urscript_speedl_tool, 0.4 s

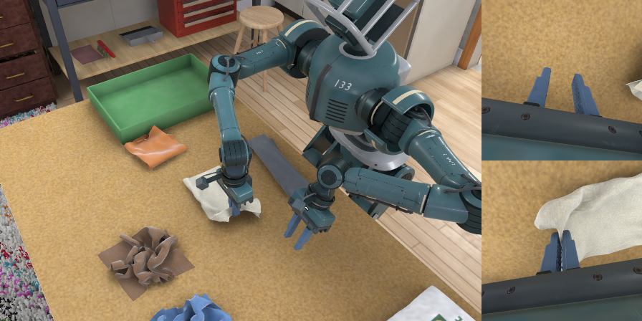R -10 935 793, 0 100 1, -52 -1 86, 4. L 138 910 678, -36 91 -20, -50 -1 86, 32. Base. Camera 999, 0 69 73, 100 -1 0

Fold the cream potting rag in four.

speedl(in_tool([-0.002, 0.092, -0.091, 0.35, 0.01, 0.00]), a=5) # right
rq_move(242) # right
speedl(in_tool([0.000, 0.000, 0.000, 0.00, 0.00, 0.00]), a=5) # left
rq_move(180) # left
set_base([0.000, 0.000, 0.000])
